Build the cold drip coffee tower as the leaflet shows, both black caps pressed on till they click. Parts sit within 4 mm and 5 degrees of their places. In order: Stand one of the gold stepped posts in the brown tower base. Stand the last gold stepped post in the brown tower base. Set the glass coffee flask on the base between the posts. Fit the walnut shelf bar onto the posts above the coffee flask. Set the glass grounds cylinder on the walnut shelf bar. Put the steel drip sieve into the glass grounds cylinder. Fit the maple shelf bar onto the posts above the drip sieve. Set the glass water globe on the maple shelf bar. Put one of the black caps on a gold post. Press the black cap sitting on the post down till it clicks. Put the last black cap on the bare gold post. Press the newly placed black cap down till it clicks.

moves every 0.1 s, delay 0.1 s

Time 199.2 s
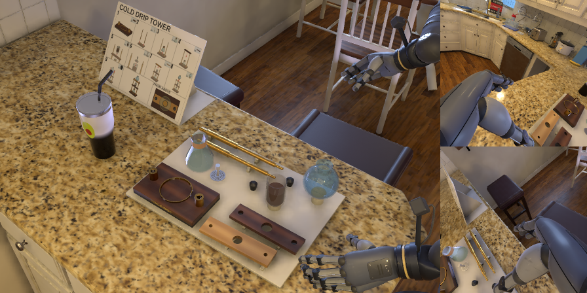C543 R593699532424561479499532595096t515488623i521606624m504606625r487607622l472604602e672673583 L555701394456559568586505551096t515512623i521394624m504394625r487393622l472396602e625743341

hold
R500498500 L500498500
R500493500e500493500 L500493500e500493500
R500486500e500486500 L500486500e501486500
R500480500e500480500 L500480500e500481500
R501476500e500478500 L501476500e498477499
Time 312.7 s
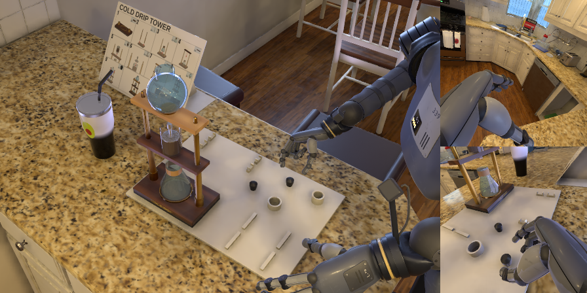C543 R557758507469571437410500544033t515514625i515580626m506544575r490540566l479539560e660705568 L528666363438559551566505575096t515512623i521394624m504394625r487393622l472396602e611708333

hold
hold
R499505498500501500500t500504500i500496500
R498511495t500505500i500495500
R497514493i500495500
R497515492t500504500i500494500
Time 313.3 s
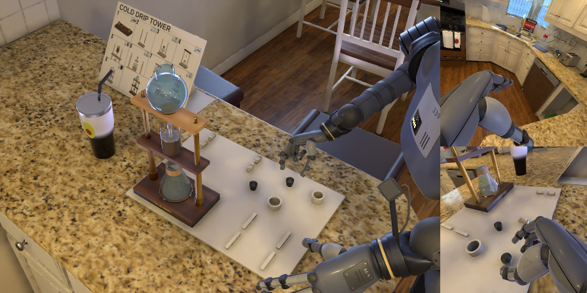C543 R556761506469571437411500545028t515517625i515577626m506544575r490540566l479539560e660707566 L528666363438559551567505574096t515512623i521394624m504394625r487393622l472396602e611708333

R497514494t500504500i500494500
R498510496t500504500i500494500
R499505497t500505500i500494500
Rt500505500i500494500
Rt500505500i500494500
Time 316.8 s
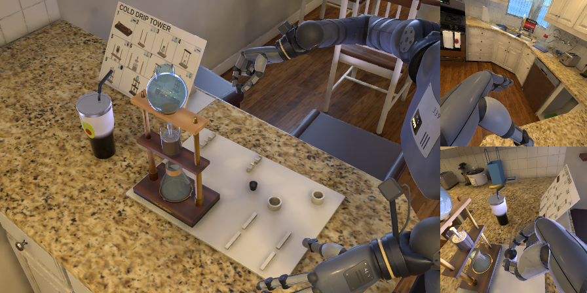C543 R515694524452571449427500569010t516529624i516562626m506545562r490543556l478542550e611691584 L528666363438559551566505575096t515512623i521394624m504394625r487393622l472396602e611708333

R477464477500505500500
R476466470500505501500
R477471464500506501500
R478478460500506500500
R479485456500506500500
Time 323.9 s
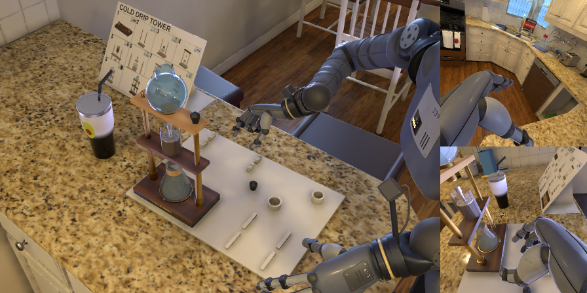C543 R520726500447571454435501576033t515514624i515580625m507543574r490541566l479539560e601706572 L528666363438559552567505574096t515512623i521394624m504394625r487393622l472396602e611708333

R523543510500497500500
R520539507500497500500
R512535503
R505533498500499500500
R499528495e501511492
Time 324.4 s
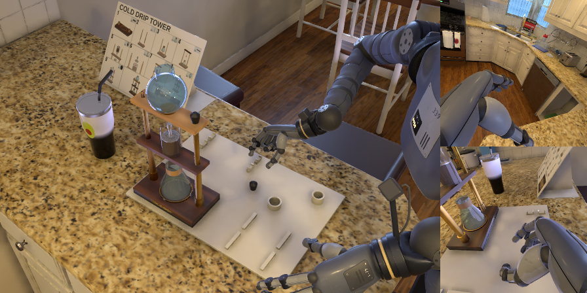C543 R532749505448571452432500573033t515514624i515580625m507543574r490541566l479539560e616705577 L529666363438559551567505574096t515512623i521394624m504394625r487393622l472396602e611708333

R496522494
R496512496
hold
hold
hold
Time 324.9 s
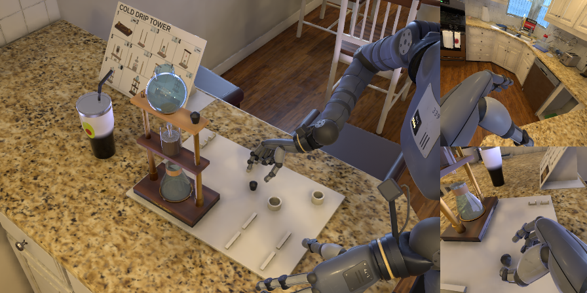C543 R531758502449571451431500573033t515514624i515580625m507543574r490541566l479539560e616709573 L528666363438559551566505574096t515512623i521394624m504394625r487393622l472396602e611708333

hold
R498505498t500504500i500496500
R496511496t500505500i500495500
R495515495i500495500
R495516494t500504500i500495500
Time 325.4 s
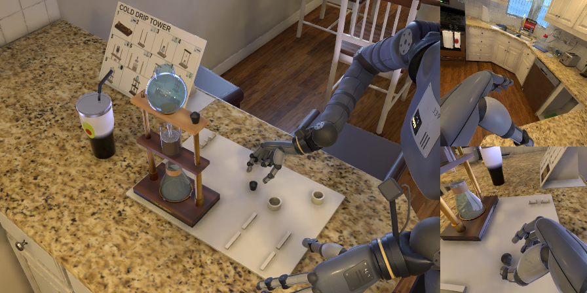C543 R530760502449571452431500573028t515517624i515577625m507543574r490541566l479539560e616711572 L528666363438559551566505574096t515512623i521394624m504394625r487393622l472396602e611708333

R496514495t500503500i500495500
R497510497t500504500i500495500
R498505498t500504500i500495500
Rt500504500i500495500
Rt500504500i500495500
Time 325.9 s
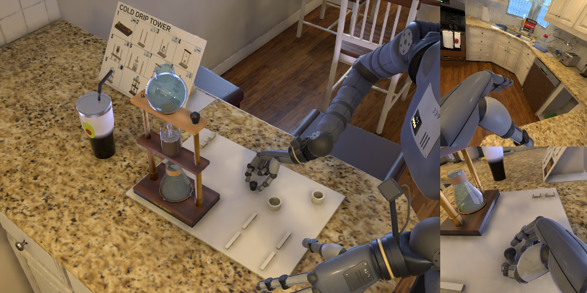C543 R528767500449571451431500573019t515522624i515569625m507543574r490541566l479539560e616715568 L528666363438559551566505575096t515512623i521394624m504394625r487393622l472396602e611708333

Rt500504500i500495500
Rt499504500i500495500
Rt499504500i500495500
Rt499500500i500499500
Rt501506499i501493498m500500499r500500499l500500499
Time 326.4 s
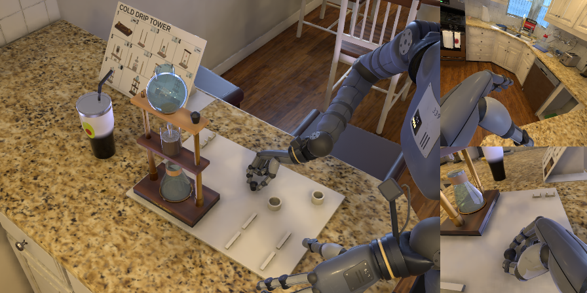C543 R528767500449571452431500573011t515527625i515563626m507543574r490541566l479539560e615715568 L528666363438559551566505574096t515512623i521394624m504394625r487393622l472396602e611708333

Rt501513496i502487495m500500497r500500497l500500497
Rt502518495i503483494l501500497
Ri503485495m500500497r500500497
Ri503484495m500500497r500500497l501501498
R500498500t502517495m500500497l500500498
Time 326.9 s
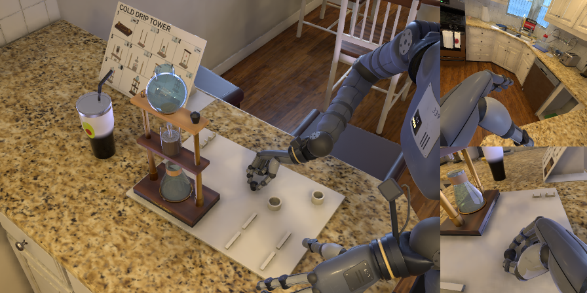C543 R528767500449571452431500573009t515528624i516561625m507544571r491540563l479539557e615715568 L528666363438559551566505574096t515512623i521394624m504394625r487393622l472396602e611708333

R500489500m500500497r499500497l500500498
R498478501m500500497l500500498e494490508
R492468503500499500500i502483494m500500497r500501497l500501498e489485511
R485462505500497500500e486483512
R476458508500496500500m500501497r500501498l500501498e483480513
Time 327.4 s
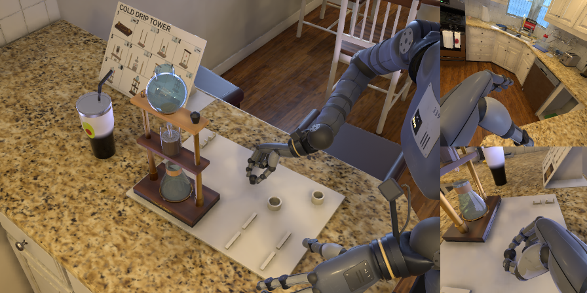C543 R526758500449571451431500572009t515529624i516562626m507544566r490541559l479540553e613711571 L528666363438559551566505575096t515512623i521394624m504394625r487393622l472396602e611708334

R470457511500496500500e480478512
R468456511500496500500e480476511
R467456511500495500500r500501499l500501499
R467456511500495500500
R468456511500496500500
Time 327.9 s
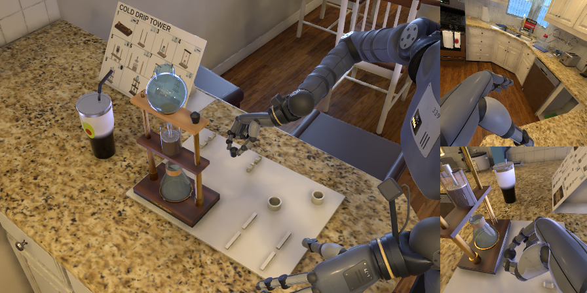C543 R509732506454571447425500566010t515529624i516562626m507545563r490542556l478542551e601697577 L528666363438559551566505575096t515512623i521394624m504394625r487393622l472396602e611708334

R467455510500496500500
R467456510500495500500
R466456509500495500500e478480500
R466457508500496500500e476481497
R466457507500496500500
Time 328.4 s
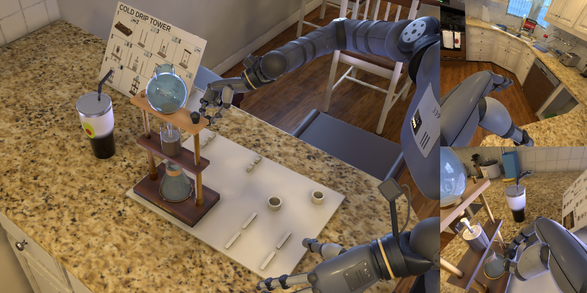C543 R491708512458571443419500559010t515529624i516562626m507545563r490542556l478542551e589687578 L528666363438559551566505575096t515512623i521394624m504394625r487393622l472396602e611708333

R465457506500495500500
R464458504500495500500
R463459502500495500500t503517495r499501500
R462461499500495501500
R463464495500495501500
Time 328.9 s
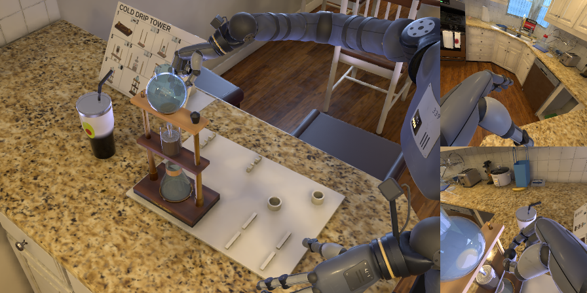C543 R473687514464571440415501552010t516529624i516562626m507545563r490542556l478542551e576681572 L528666363438559551566505575096t515512623i521394624m504394625r487393622l472396602e611708333

R466472490500496500500
R470480486500497500500
R478491485500498501500
R486501486500499501500e489495487
R492510492
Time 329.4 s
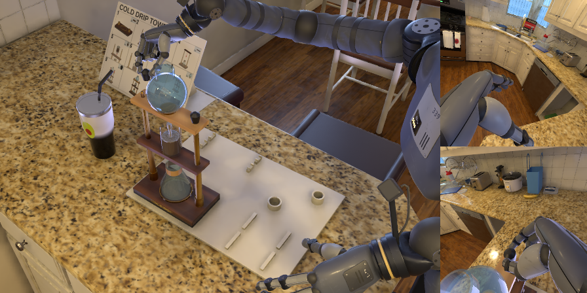C543 R456674507469571437411501545010t516529624i516562626m507545563r490543556l478542551e560673557 L528666363438559551566505575096t515512623i521394624m504394625r487393622l472396602e611708333

R496515497500500500500
R499513499
hold
hold
hold
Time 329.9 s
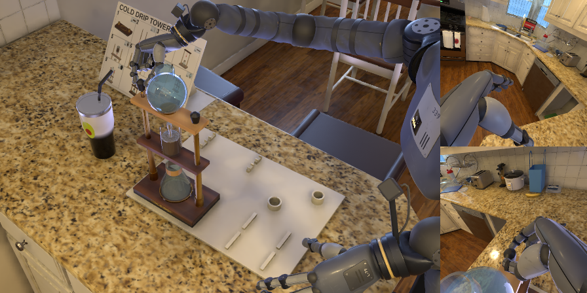C543 R454679506469571437410501544010t516529624i516562626m507545563r490543556l478542551e560675556 L528666363438559551566505574096t515512623i521394624m504394625r487393622l472396602e611708333

R500502500
R500505501500500499500
R500507501
R500508501
R500508500
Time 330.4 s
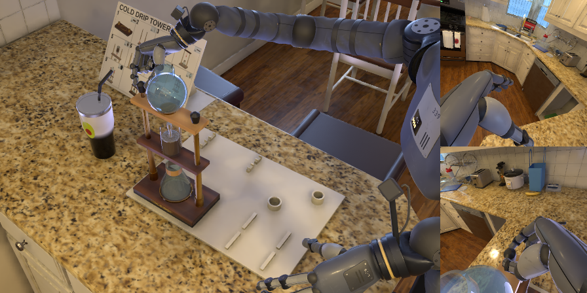C543 R454681506470571437410501544010t516529624i516562626m507545563r490543556l478542551e560675556 L528666363438559551566505574096t515512623i521394624m504394625r487393622l472396602e611708333

R500507500
R501506500
R501505500
R500503500
hold
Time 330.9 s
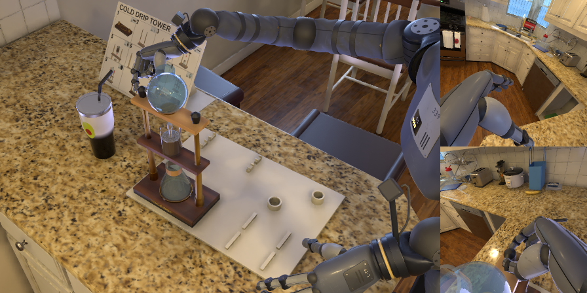C543 R454685506470571437410501545010t516529624i516562626m507545563r490543556l478542551e561677557 L528666363438559551567505574096t515512623i521394624m504394625r487393622l472396602e611708333

R500501500
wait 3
R500500500t501508498i501491497
R500499500t499500500i500499500
R500497500t500499500i500501500
R500495500t500498500i500503500
R501491499t500497500i500504500
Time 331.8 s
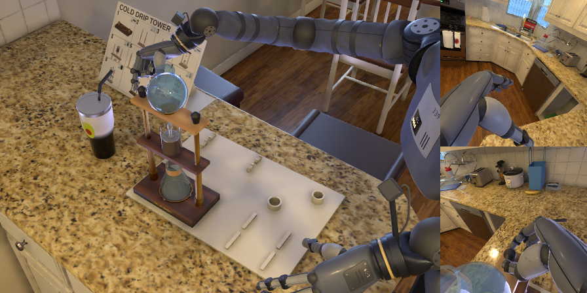C543 R454684506470571437410501545013t516526624i516564626m507545563r490543556l478542551e561677557 L528666363438559551567505574096t515512623i521394624m504394625r487393622l472396602e611708333

R502487499t500495500i500507500m500499503r500499502l500499501
R502490499t499497500i499505500m500499506r500500504l501498505
Rt499499500m500500506r500499504l500499503
Rm499500506r501497504l501499505
Rm499500505r500498504l501499504
